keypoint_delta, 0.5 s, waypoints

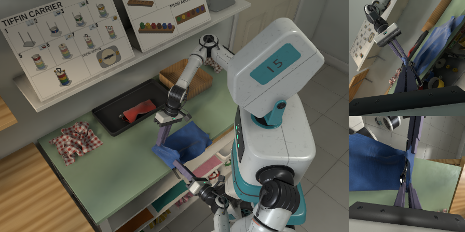R -58 1100 842, -28 93 -25, -70 -37 -60, 10. L 16 1121 744, -65 -1 76, 50 75 44, 3. Base. Camera 1942, 0 74 67, 100 0 0

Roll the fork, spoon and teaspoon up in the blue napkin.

R511508509490497492497498498 L505504503499508499502494501 B500500499
